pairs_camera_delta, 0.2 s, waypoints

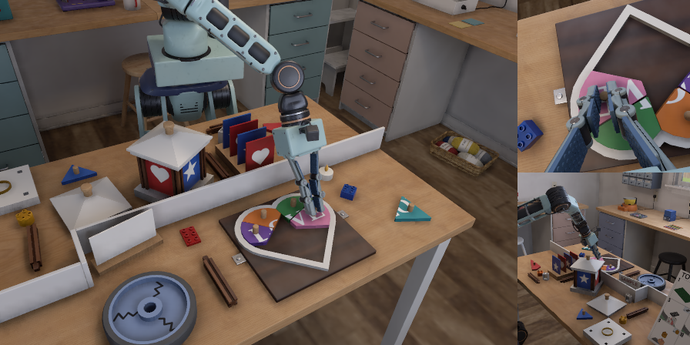R 121 70 932, 23 95 20, -84 29 -45, 12. Base. Camera 674, 4 -79 -62

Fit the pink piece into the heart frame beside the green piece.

position x=+0 y=+1 z=+1 rotation rx=+0.0 ry=-0.4 rz=-0.3 grip=+16 | base forward=+0 left=+0 turn_left=+0.0
